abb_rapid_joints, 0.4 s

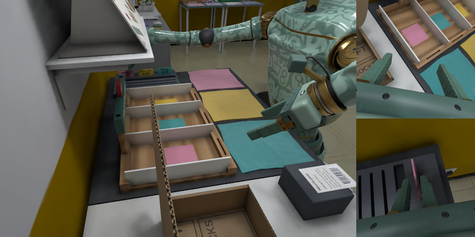R joints 85 31 -45 43 68 -69 24, 806 -406 74, 64 -3 -77, -5 -100 0, 19. L joints 54 80 -13 100 138 -93 -2, 533 404 234, 47 -52 -71, -74 -67 1, 83. Torso joints 189. Base. Camera 800 751 522, -18 -80 -57, -97 23 -1
T_ROB_R: MoveAbsJ [85.2,31.4,-45.0,43.3,68.5,-68.9,24.5], vmax, fine, tool0;
T_ROB_R: g_MoveTo 18.8;
T_ROB_L: MoveAbsJ [54.2,80.1,-13.5,100.5,138.1,-93.4,-2.3], vmax, fine, tool0;
T_ROB_L: g_MoveTo 83.2;
Set_torso [189.2];
Set_base [0.0,0.0,0.0];

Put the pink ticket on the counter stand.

T_ROB_R: MoveAbsJ [85.6,28.4,-45.0,36.0,67.4,-63.7,19.3], vmax, fine, tool0;
Set_base [0.0,-0.2,0.0];
